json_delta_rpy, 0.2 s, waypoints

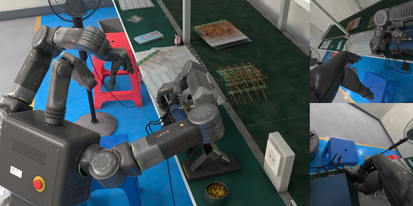R 600 -159 15, 0 1 -100, -5 100 0, 31, tips 16 19 125, 21 65 126, 3 66 125, -13 65 122, -28 62 110. L 430 -75 231, 0 0 -100, -100 0 0, 96, tips 15 12 123, 21 -106 124, 4 -106 125, -13 -107 122, -28 -104 102. Camera -507 -830 999, 67 44 -59, 53 -85 -4

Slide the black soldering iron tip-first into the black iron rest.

{"right": {"position": {"x": 0.0, "y": -0.2, "z": -2.1}, "rotation": {"roll": -0.6, "pitch": 0.2, "yaw": 0.0}, "grip": 0.31, "thumb": {"thumb_x": 0.0, "thumb_y": 3.0, "thumb_z": 0.0}, "index": {"index_x": 0.1, "index_y": 0.5, "index_z": 0.2}, "middle": {"middle_x": 0.1, "middle_y": -0.6, "middle_z": 0.0}, "ring": {"ring_x": 0.0, "ring_y": 0.1, "ring_z": 0.0}, "little": {"little_x": 0.1, "little_y": 0.1, "little_z": 0.0}}, "left": {"position": {"x": 0.7, "y": -0.1, "z": 0.1}, "rotation": {"roll": -0.1, "pitch": -0.1, "yaw": 0.0}}}
